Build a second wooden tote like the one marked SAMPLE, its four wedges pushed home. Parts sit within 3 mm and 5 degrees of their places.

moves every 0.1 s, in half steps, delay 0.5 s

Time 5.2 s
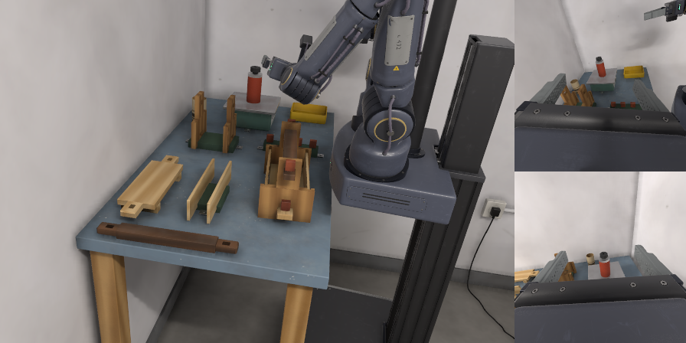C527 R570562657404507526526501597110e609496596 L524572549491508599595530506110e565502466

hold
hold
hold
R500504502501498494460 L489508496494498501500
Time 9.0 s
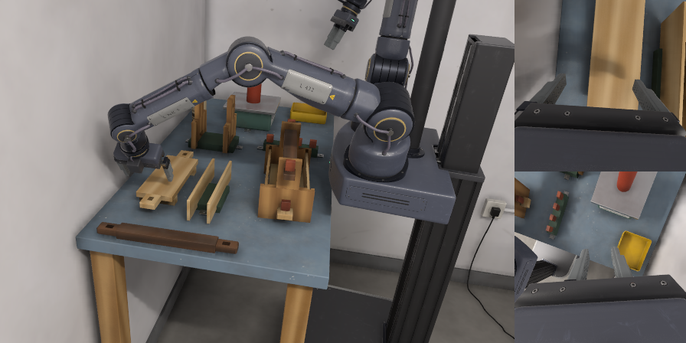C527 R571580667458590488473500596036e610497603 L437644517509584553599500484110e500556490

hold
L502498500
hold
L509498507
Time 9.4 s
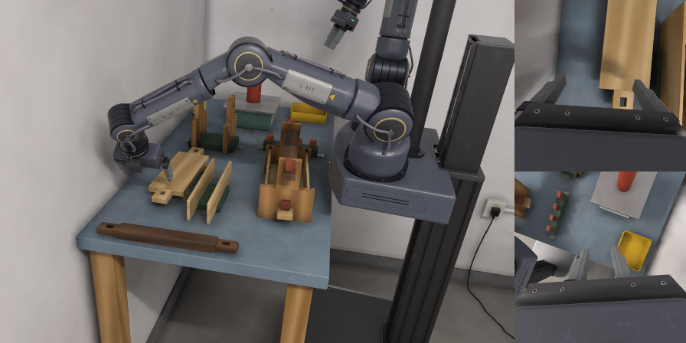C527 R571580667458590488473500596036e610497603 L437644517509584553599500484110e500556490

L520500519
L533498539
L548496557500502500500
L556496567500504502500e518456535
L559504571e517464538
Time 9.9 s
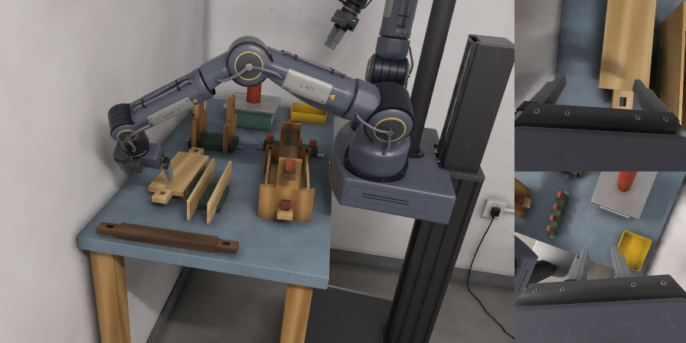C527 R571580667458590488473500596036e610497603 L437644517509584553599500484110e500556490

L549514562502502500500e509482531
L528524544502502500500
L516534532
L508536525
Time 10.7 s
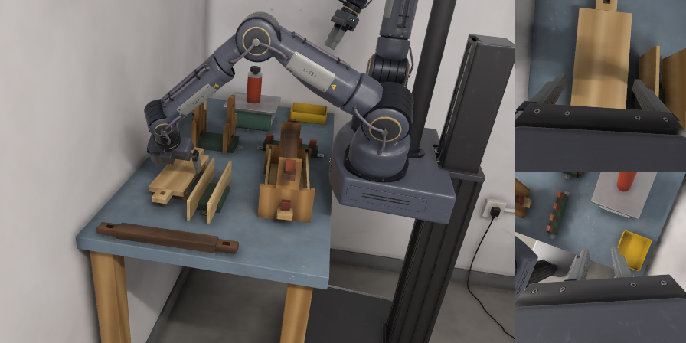C527 R571580667458590488473500596036e610497603 L454648539509584554598500482110e505545499

hold
hold
hold
L502498498500500500460
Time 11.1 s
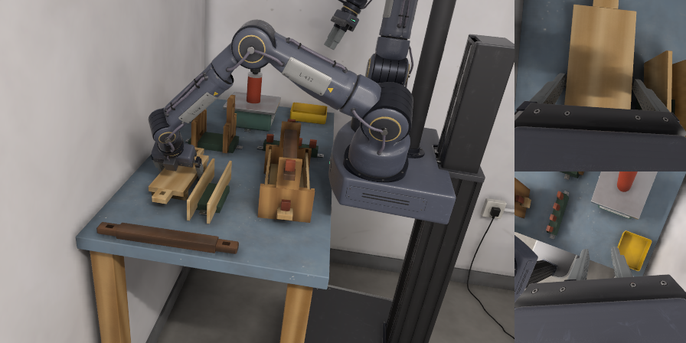C527 R571580667458590488473500596036e610497603 L455655543510584554598500482110e503549502

L502498498500500500460
L502498498500500500460
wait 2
L502498500500500500460
L502498500500500500490
L502498500500500500490
L502490500500500500490
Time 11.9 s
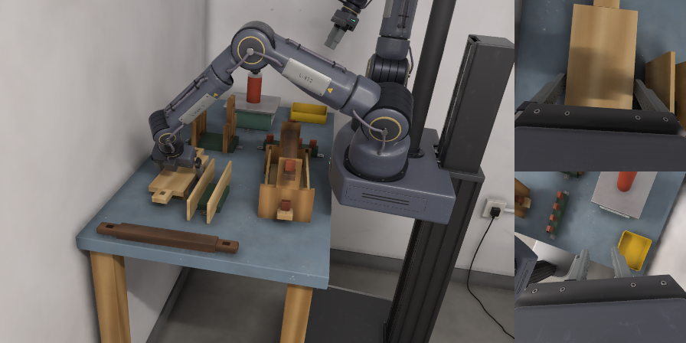C527 R571580667458590488473500596036e610497603 L455656543510584554598500482110e503550502

L502476498
L493464485
L481464461500498500500
L474476446500496500500
L476498445
L486516464
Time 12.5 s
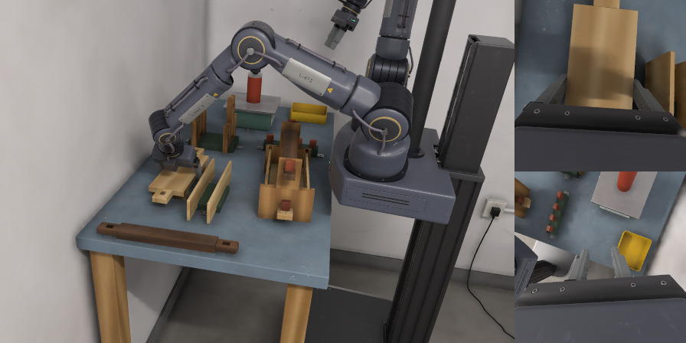C527 R571580667458590488473500596036e610497603 L455655543510584554598500482100e503550502

L495524483
L500522498
L502516500500498500500
L502508500
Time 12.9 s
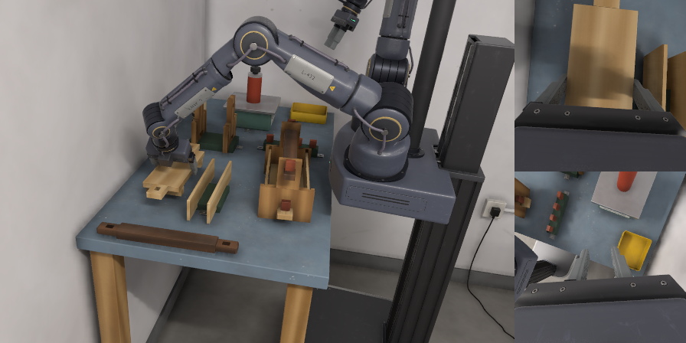C527 R571580667458590488473500596036e610497603 L451649537509584553599500483100e504547499

L502502498
hold
hold
hold
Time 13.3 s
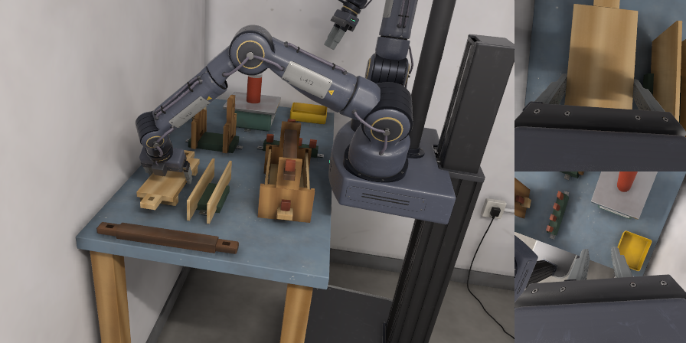C527 R571580667458590488473500596036e610497603 L449654532509584553599500484100e502552497

L502500500500500500510
hold
hold
hold
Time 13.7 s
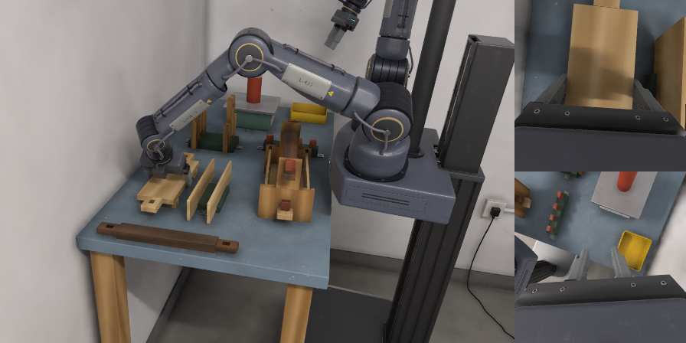C527 R571580667458590488473500596036e610497603 L449655532508584554599500484100e501553497

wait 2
L501488494
L499472482
L498462476500502502500
L498464476499502506500
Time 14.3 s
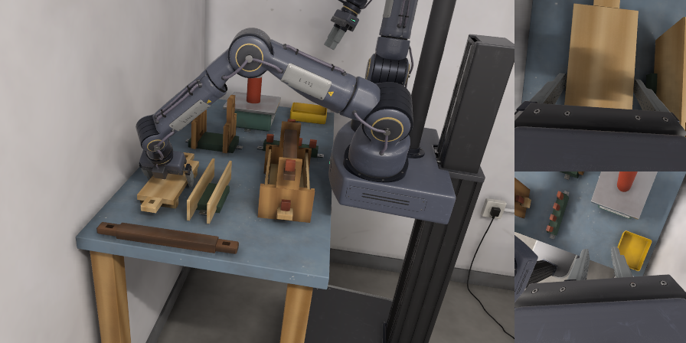C527 R571580667458590488473500596036e610497603 L449656532508584554599500484110e501553497

L499472482494504513500
L500476486490506524500
L500480490489510530500
L503482493487516533500
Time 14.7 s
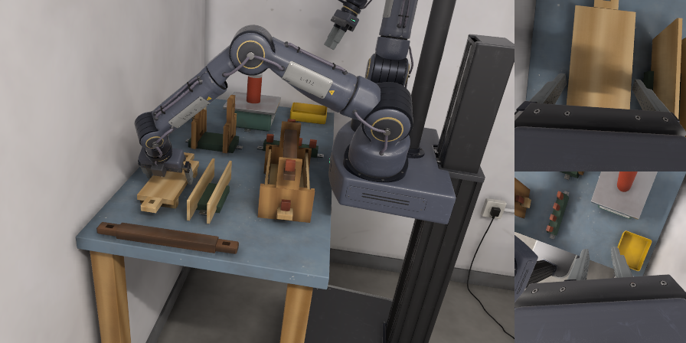C527 R571580667458590488473500596036e610497603 L449653531509584554599500484110e502551496

L506484499487520531500
L508484501487522531500
L508482501487524529500
L508482501486522527500
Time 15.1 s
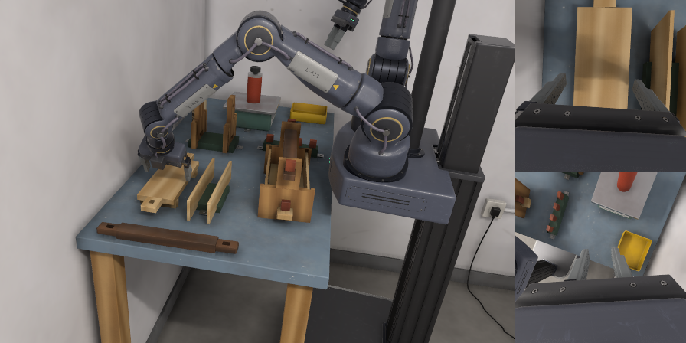C527 R571580667458590488473500596036e610497603 L448646526499587549597512480110e505543494

L511482504486524527500
L512484508486524527500
L512484510486524527500
L514482512484526525500
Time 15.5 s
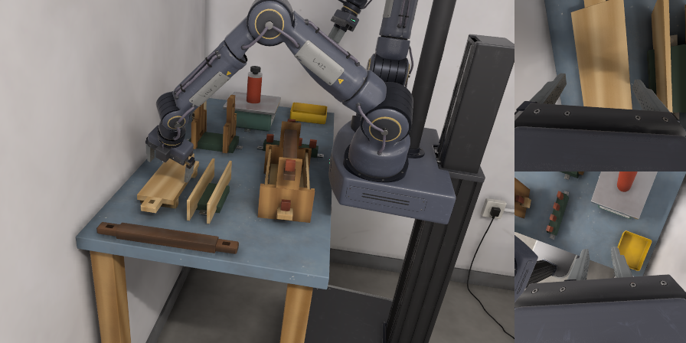C527 R571580667458590488473500596036e610497603 L449643526485589542588532464110e510534494

L515482514482526523500
L515484516484526523500
L515482518484526523500
L515482518481528522500
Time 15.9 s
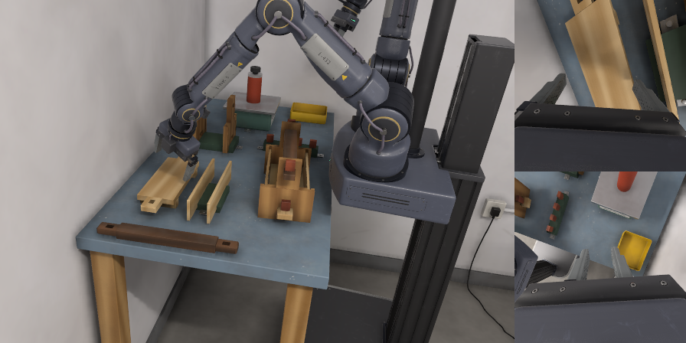C527 R571580667458590488473500596036e610497603 L451640527475589537574542448110e515528493

L516484522481528520500
L514486524481528520500
L515488526481528518500
L515488528481528518500
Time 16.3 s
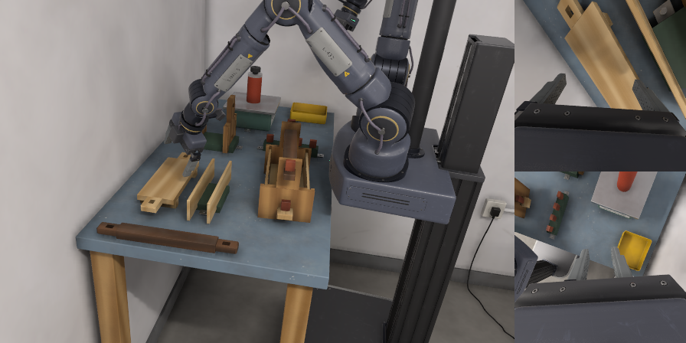C527 R571580667458590488473500596036e610497603 L454636531464588532551547428110e519523494

L513488530482528515500
L514488534480530516500
L512490534480530516500
L510492535482530513500
